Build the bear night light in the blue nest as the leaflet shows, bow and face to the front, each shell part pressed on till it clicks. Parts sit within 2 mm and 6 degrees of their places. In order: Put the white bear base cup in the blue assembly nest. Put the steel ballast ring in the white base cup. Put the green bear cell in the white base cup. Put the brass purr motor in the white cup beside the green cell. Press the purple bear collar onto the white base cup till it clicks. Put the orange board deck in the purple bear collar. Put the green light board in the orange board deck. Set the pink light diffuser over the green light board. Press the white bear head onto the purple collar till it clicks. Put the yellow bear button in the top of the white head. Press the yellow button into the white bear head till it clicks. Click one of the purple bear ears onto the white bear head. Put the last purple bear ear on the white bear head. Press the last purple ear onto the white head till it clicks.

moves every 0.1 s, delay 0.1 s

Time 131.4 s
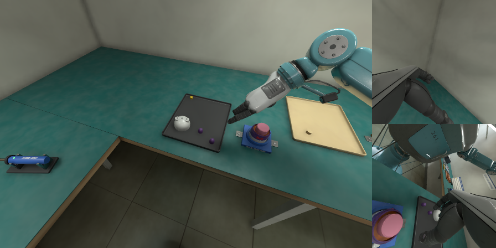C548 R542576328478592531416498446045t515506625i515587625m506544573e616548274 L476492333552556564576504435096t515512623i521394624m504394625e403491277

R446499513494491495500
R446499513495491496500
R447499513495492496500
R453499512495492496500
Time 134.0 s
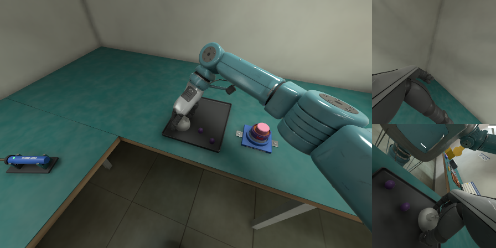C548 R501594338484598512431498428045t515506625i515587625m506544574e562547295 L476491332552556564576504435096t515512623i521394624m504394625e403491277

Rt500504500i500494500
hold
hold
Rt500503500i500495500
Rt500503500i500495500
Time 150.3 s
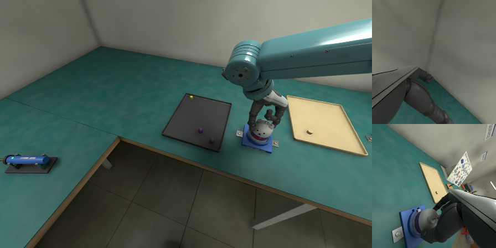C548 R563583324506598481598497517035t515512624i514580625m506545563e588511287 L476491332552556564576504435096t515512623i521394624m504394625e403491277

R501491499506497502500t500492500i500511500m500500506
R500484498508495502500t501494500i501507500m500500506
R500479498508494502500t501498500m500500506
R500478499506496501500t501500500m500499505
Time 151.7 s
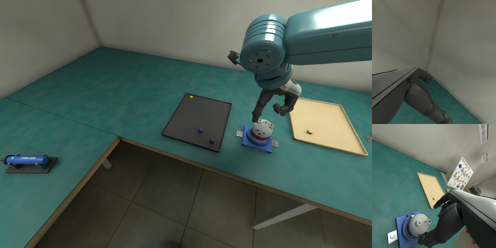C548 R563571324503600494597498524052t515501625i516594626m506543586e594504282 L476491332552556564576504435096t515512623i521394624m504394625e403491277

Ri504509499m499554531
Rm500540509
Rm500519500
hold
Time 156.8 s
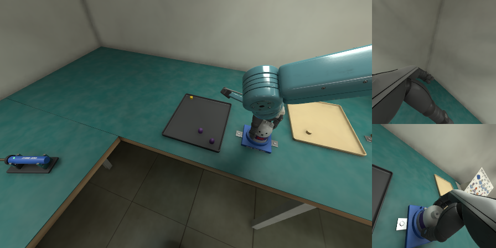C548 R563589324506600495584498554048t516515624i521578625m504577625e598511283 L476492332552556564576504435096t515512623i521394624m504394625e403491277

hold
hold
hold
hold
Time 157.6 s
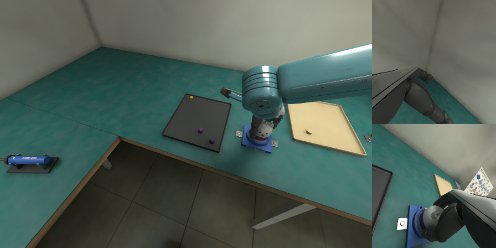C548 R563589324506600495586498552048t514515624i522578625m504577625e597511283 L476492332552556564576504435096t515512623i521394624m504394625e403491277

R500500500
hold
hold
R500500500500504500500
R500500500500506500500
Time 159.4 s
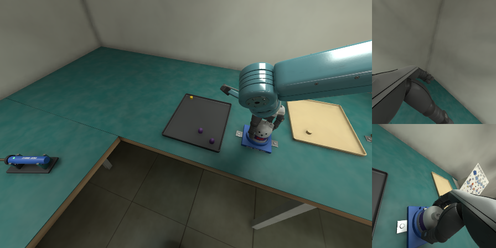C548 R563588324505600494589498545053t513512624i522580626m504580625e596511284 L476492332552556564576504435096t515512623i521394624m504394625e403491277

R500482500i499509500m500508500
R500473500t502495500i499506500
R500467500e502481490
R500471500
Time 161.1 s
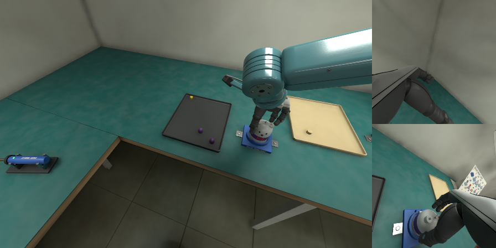C548 R563583324505600494589498545068t515505624i521588626m504588625e597508282 L476491332552556564576504435096t515512623i521394624m504394625e403491277

R500515500
R500508500
hold
hold
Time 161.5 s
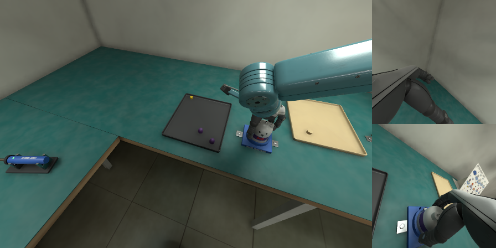C548 R563588324505600494589498545068t515505624i521588626m504588625e596511284 L476491332552556564576504435096t515512623i521394624m504394625e403491277

hold
Rt500505500i500496500m500495500
hold
Ri500496500m500495500
Rt500504500i500496500m500495500
Rt500504500i500496500m500495500
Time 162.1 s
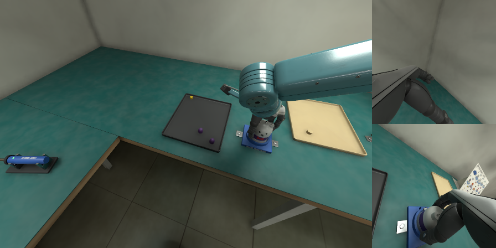C548 R563588324505600494589498545060t515509624i521584626m504583625e596511284 L476491332552556564576504435096t515512623i521394624m504394625e403491277

Rt500504500i500495500m500495500
Rt500504500i500495500m500495500
Rt500499500i500495500m500495500
Rt500500499i500499500m500499500
Rt501513499i500493499m500497499
Rt502527496i500486498m500493498
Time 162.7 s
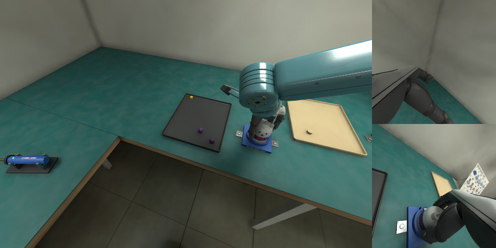C548 R563588324505600494589498545052t515511624i521579626m504578626e596511284 L476491332552556564576504435096t515512623i521394624m504394625e403491277

Rt502535493i499480496m500489497
R500500500500501500500
R500500500500504500500t502534491i499477494m501486496
R500500500500507500500
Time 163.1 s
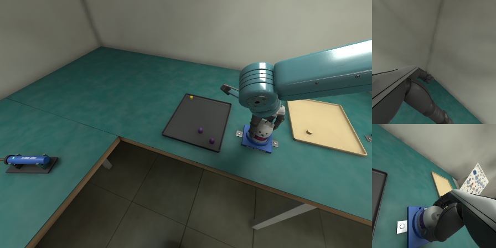C548 R563588324505600494590498544048t515515625i521578626m504578625e596511284 L476491332552556564576504435096t515512623i521394624m504394625e403491277

R500500500500507500500
R500500500500505500500
R500500499500503500500
hold
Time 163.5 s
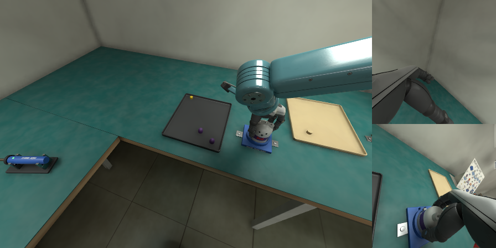C548 R563588324504600494593498536048t513514624i522577625m505578625e594511285 L476491332552556564576504435096t515512623i521394624m504394625e403491277

hold
Rt506534491i498478495
hold
hold
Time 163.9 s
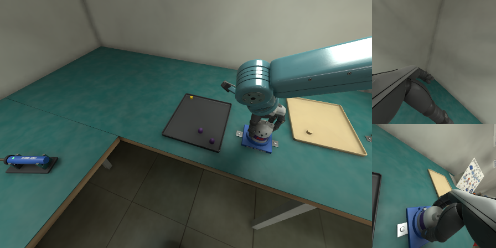C548 R563588324504600494593498536048t514514624i522577625m505578625e594511285 L476491332552556564576504435096t515512623i521394624m504394625e403491277

hold
Rt502518497i499489498m500493498
R500499500t499500500i500499500m501500500
Rt499499500i500501500m500501500
Rt499499500i500501500m500502500
Rt500499500i500502500m500502500
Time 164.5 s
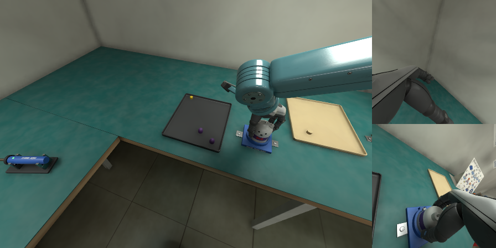C548 R563588324504600494593498536052t515512625i521579625m505579625e594511285 L476491332552556564576504435096t515512623i521394624m504394625e403491277

R500498500t500498500i500502500m500503500
R500490500t500492500i500508500m500508500
R500481500i500510500m500508500
R500472500t500495500i500507500
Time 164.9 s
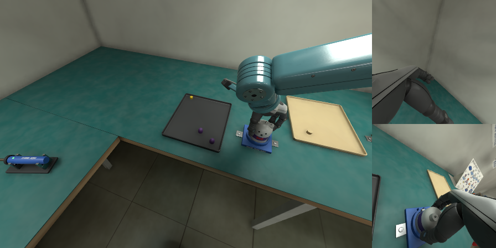C548 R563585324504600494593498536061t515508625i521584625m505584625e594511284 L476491332552556564576504435096t515512623i521394624m504394625e403491277

R500467500i500502500
R501471500m499501500
R500479500e500488494
R500490500e499493497
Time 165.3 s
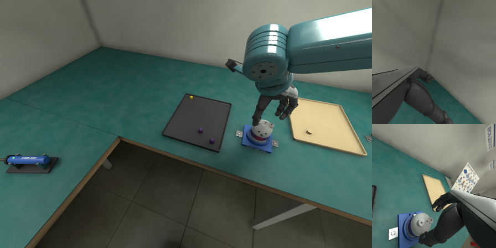C548 R563573324504600494593498536069t514505625i521588625m504588625e596505281 L476491332552556564576504435096t515512623i521394624m504394625e403491277

Rt501501500e499497499
R500500500
hold
hold
hold
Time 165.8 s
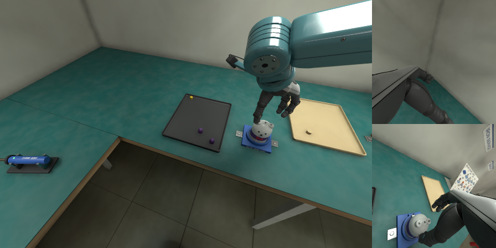C548 R563572324504600494593498536068t515505625i521588625m504589625e595503281 L476492333552556564576504435096t515512623i521394624m504394625e403491277

Rt500499500i499501500m500499500
Rt500496500i498505500m500487496
Rt500490500i496511500m501465480
Rt500485499i495515499m502459462
Rt500486498i496512498m502469458
hold
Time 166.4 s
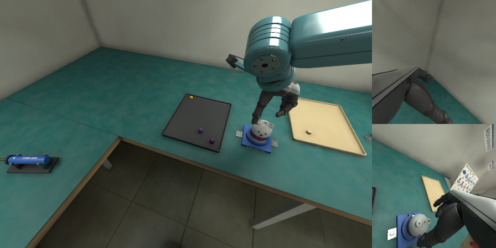C548 R563572324504600494593498536067t515496625i518599625m505556607e595503281 L476492333552556564576504435096t515512623i521394624m504394625e403491277

hold
Rm500499494
Rm500500495
Rt500508502i499493502
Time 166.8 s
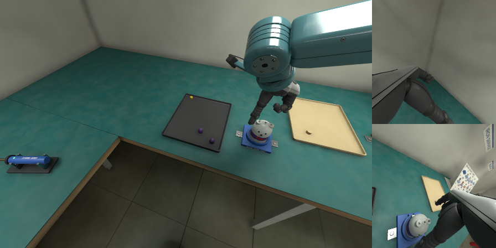C548 R563572324504600494593498536071t515488623i516605624m506543578e595503281 L476492333552556564576504435096t515512623i521394624m504394625e403491277

R498493502t500514502i499487502
R496485504t500516500i499484498
R494487505500497500500t500513496i500488496
R493494507500493499500t500510490i500491489
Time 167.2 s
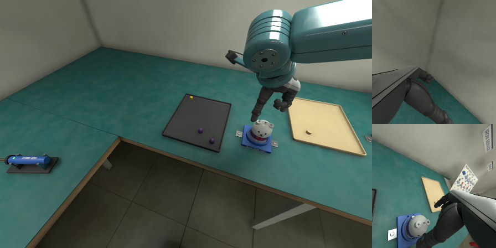C548 R562569325504600494593498536053t515500625i515593626m506543574e595502280 L476492333552556564576504435096t515512623i521394624m504394625e403491277

R491500509500488499500t501512483i501489484
R488503511499484499500i502489487
R486504514499482499500t501511490i502490492
R484505516499481499500t501511497i502490498
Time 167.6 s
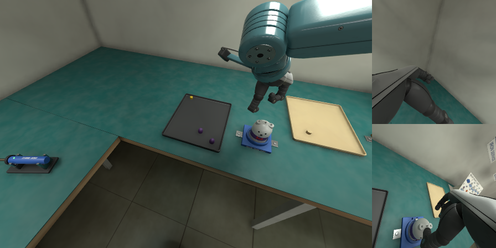C548 R558568329507600494586497551031t516514610i516578610m506543574e593502281 L476492333552556564576504435096t515512623i521394624m504394625e403491277

R483505516500481499500t501511499i501489500
R482506516500481499500t501510500i501488500e493502504
R483505517500481499500i501488500e494503504
R483505517500481499500i500495500e494503504
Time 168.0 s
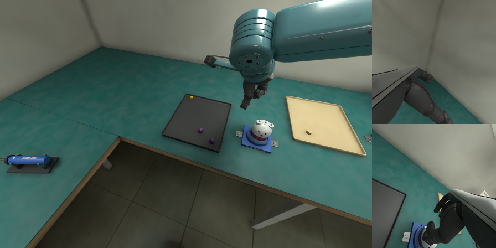C548 R551570335510599495569497573013t517526607i518565608m506543574e590504283 L476492332552556564576504435096t515512623i521394624m504394625e403491277

R483506516500481499500t500505500i500495500
R483506516500482499500t500506500i500498500
R483505517500482499500t500499499i501496499
R483505517500481499500t501504496i502491495m500500498
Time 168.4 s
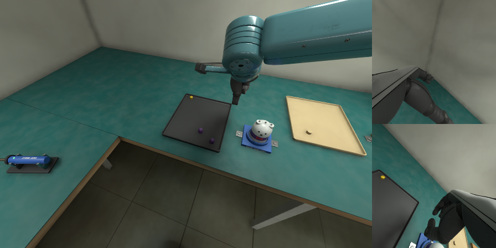C548 R544572343513599498546496589003t517533607i518558608m506543574e587506285 L476491332552556564576504435096t515512623i521394624m504394625e403491277

R484505517500481499500t500501500i500499500m500501500
R484505517500481499500t500503501
R483506517501481499500i499504502m500500501e495506504
R483506516501482499500t501505497i501495497m500500499e494505504
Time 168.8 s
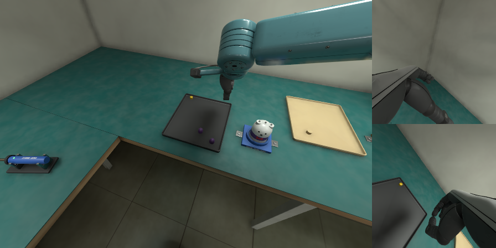C548 R537574350515599501520496598000t518535606i519555607m506544574e585509288 L476492332552556564576504435096t515512623i521394624m504394625e403491277

R484505516501482499500t500501500i500501500m500499500
R484505517500481500500
R483505517501481500500m500500501
R483506517501481499500
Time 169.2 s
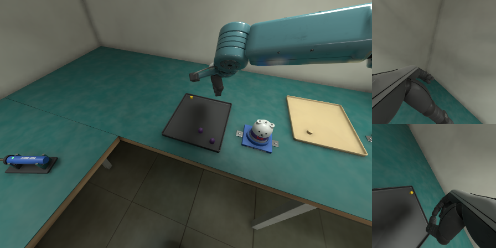C548 R529576357515599506492495600000t518537606i519555607m506543574e583512289 L476491332552556564576504435096t515512623i521394624m504394625e403491277

R483506517501481499500
R483505517501482499500
R484505517501482499500
R483505517501481499500e487512505
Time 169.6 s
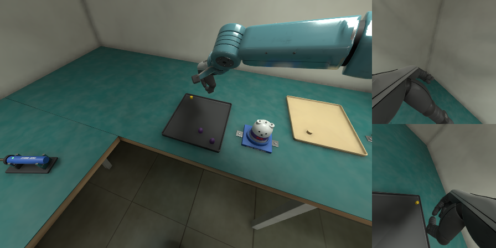C548 R522578365515598511465495593000t518536607i519557608m506544574e580517292 L476491332552556564576504435096t515512623i521394624m504394625e403491277

R485505515501481499500
R488505513502481499500
R491506510502481500500
R494507508502483500500
